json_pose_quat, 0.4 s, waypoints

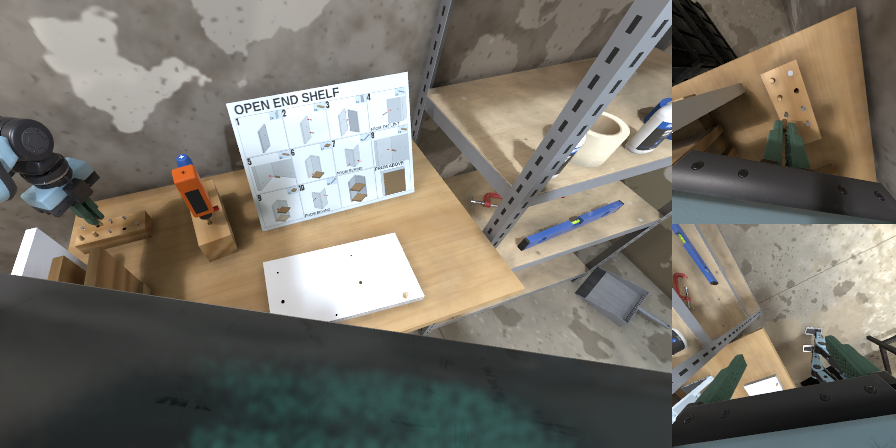R 359 -426 320, 0 -1 -100, -96 -27 1, 110. L 425 597 99, 0 1 -100, 99 -12 -1, 6. Base. Head 9 53. Camera 95 11 627, 59 9 -80, 15 -99 0
{"right": {"position": [0.359, -0.426, 0.320], "rotation": [0.005, 0.797, -0.605, 0.002], "gripper": 0.110}, "left": {"position": [0.425, 0.597, 0.099], "rotation": [0.007, -0.747, -0.665, -0.004], "gripper": 0.006}, "base": [0.000, 0.000, 0.000], "head": [0.149, 0.929]}

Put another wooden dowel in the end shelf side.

{"left": {"position": [0.369, 0.457, 0.106], "rotation": [0.004, -0.867, -0.498, 0.000], "gripper": 0.000}}
